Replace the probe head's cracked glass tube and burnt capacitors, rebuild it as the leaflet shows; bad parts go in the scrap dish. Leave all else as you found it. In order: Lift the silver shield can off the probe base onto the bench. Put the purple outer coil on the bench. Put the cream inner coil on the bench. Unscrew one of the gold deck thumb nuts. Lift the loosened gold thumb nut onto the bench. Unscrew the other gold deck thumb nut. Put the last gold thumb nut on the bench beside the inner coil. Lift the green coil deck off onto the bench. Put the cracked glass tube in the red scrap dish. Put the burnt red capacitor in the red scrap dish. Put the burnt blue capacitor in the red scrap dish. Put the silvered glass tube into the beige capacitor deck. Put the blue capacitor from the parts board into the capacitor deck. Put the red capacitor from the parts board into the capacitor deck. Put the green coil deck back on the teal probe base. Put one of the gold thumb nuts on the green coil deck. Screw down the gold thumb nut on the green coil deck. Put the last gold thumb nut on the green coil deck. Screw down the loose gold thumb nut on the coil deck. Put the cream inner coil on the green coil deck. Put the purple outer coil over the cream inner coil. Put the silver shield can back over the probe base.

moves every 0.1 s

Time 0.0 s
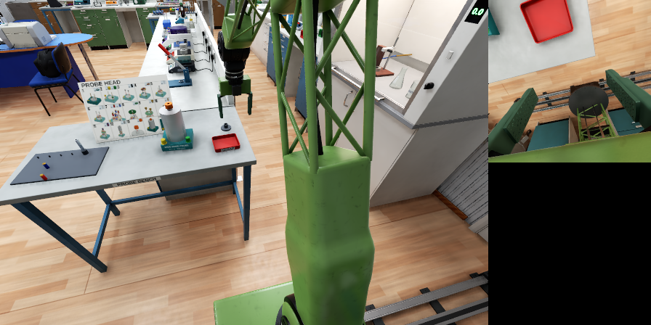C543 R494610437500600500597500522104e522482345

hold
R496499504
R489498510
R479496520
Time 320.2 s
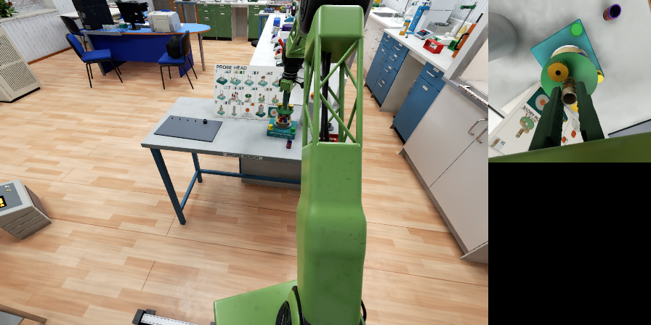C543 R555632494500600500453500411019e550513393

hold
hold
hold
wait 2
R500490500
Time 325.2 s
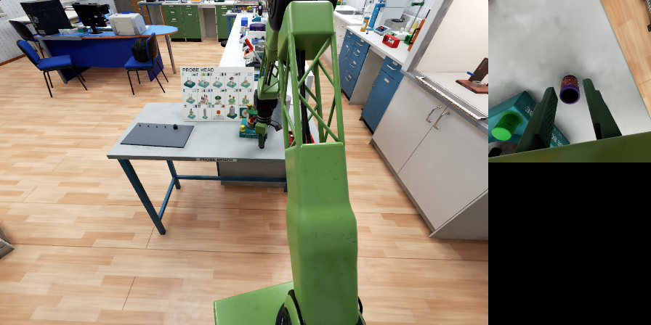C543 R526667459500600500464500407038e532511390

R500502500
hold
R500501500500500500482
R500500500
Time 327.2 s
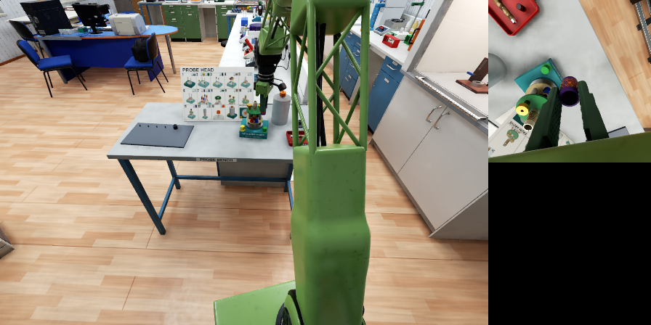C543 R525621463500600500464500407024e534493368

R493487527
R490485538
R489486545
R489488546
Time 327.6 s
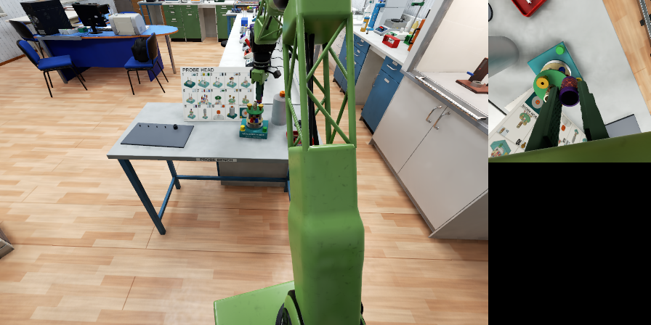C543 R520614481500600500464500407024e532499376

R490494541
R492501533
R495510521
R497515510
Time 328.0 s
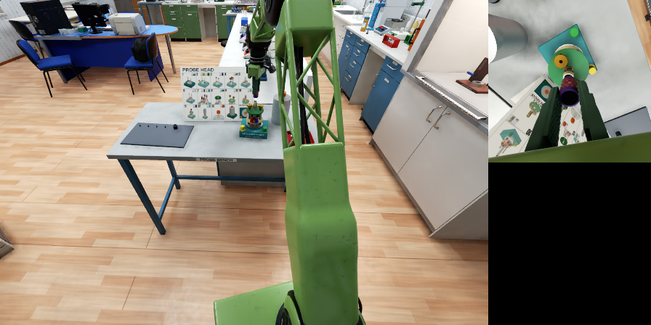C543 R517616493500600500464500407024e530508386

R499513503
R500509501
R500504500500500501500
hold
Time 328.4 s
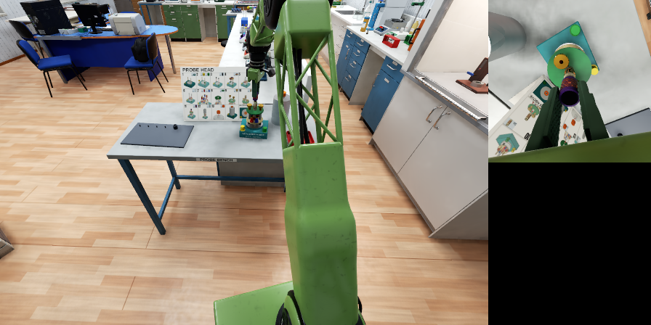C543 R517619494500600500464500407024e530510388

hold
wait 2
R500501500
R500503500
R500505500
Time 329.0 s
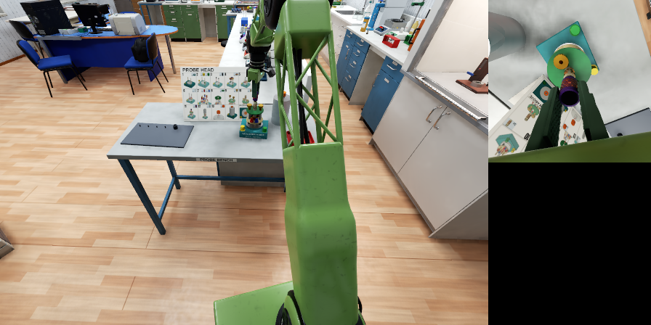C543 R517619494500600500464500407024e530510389

R500505500
R500505500
R500505500
R500505500
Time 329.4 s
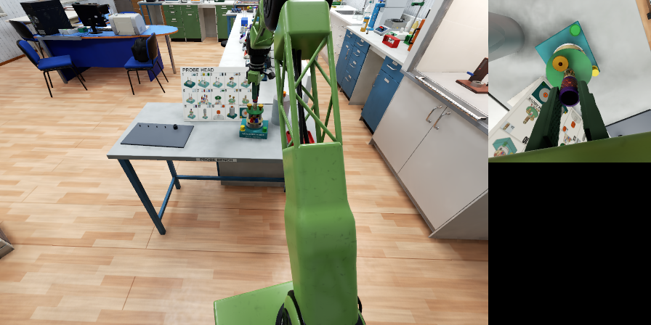C543 R517622494500600500464500407024e530511389

R500505500
R500506500
R500506500
R500505500
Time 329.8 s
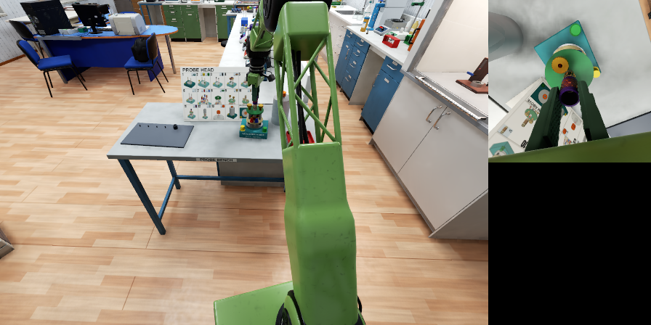C543 R517625494500600500464500407024e530512390

R500505500
R500506500
R500506500
R500505500
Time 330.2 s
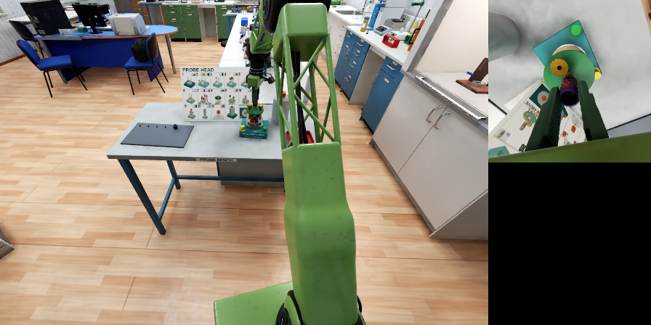C543 R517627494500600500464500407024e529512391

R500505500
R500506500
R500506500
R500505500
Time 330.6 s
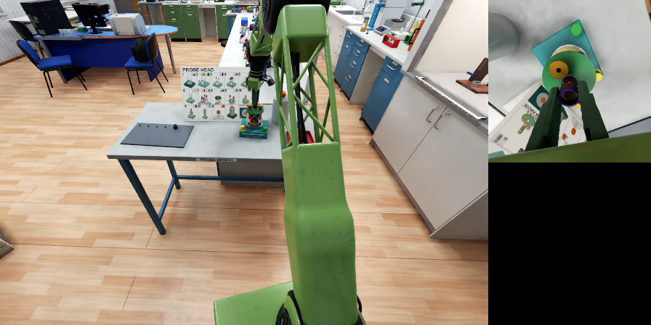C543 R517629494500600500464500407024e529513392

R500505500
R500505500
R500505500
R500505500
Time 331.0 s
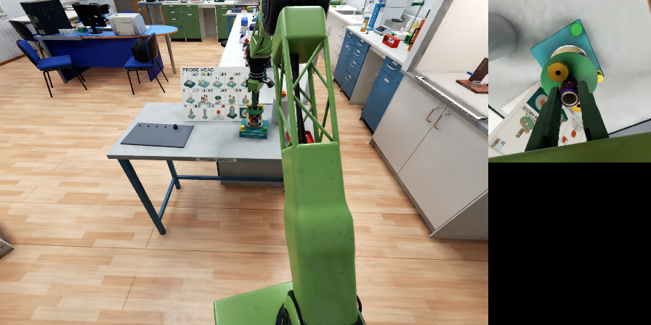C543 R517632494500600500464500407024e529514392

R500505500
hold
R500501500
hold
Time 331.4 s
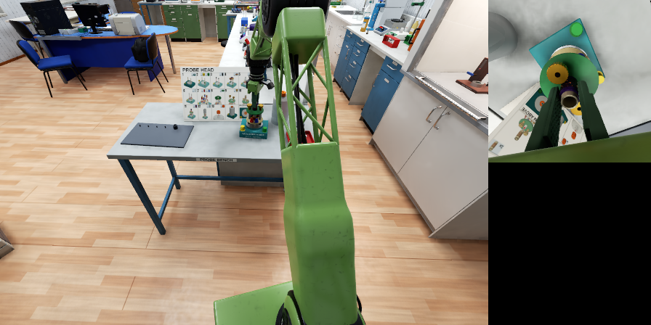C543 R517633494500600500464500407024e529514393

hold
hold
R501500500500500500514
hold
R500500500
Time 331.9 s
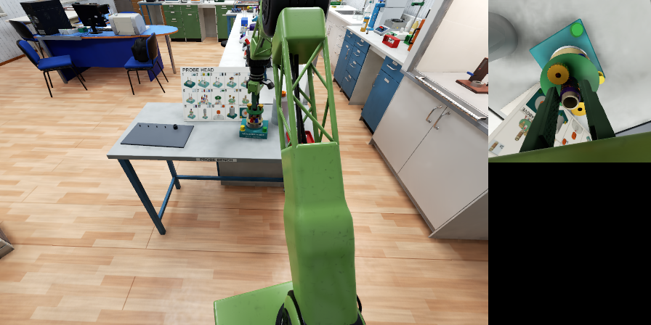C543 R517633494500600500464500407037e529515393

hold
hold
hold
R500491500
R500480500
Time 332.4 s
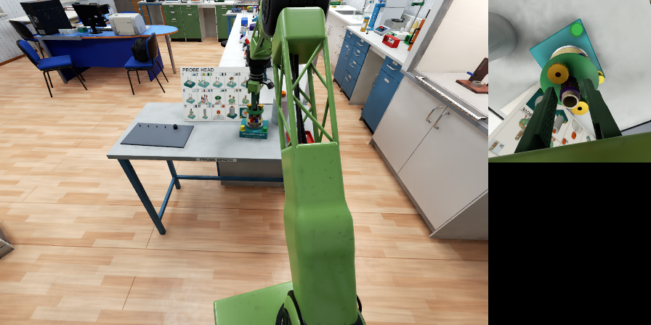C543 R517633494500600500464500407038e529514392

R503467501
R508463505
R519472514
R531485523500500500540
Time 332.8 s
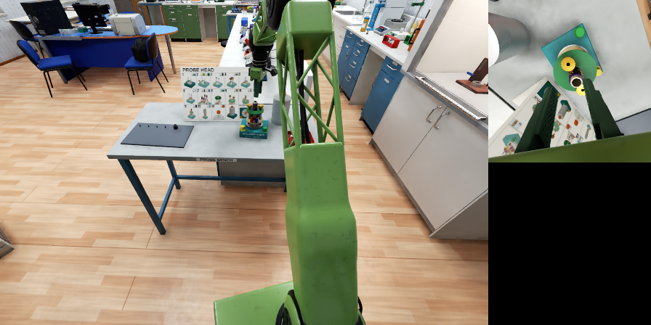C543 R521618497500600500464500407038e532511390

R539496528500500500540
R541499529500500500540
R541501530500500500540
R542502530500500499540
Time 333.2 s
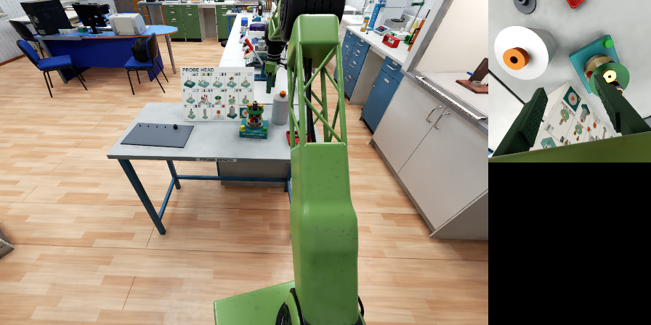C543 R539616509499600500464499407076e541520399

R540503528500500499528
R535505524
R525512517
R514517510
